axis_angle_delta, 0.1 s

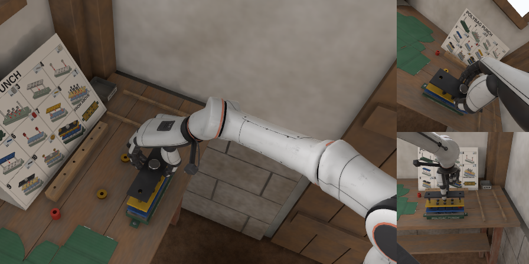R 270 -542 143, 2 -2 -100, 69 -73 2, 52, tips 22 29 176, 34 103 178, 9 103 177, -14 59 80, -31 59 72. Base. Camera 487 -39 997, -35 -52 -78, -90 42 12

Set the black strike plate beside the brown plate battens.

position: -0.9 -1.5 2.3; rotation: 0.95 0.31 -0.06 0.2; gripper: 3.8; thumb: 0.2 2.5 -0.6; index: -0.1 -1.3 -0.3; middle: -0.1 -1.2 -0.4; ring: 0.0 0.1 -0.1; little: 0.0 0.0 -0.1
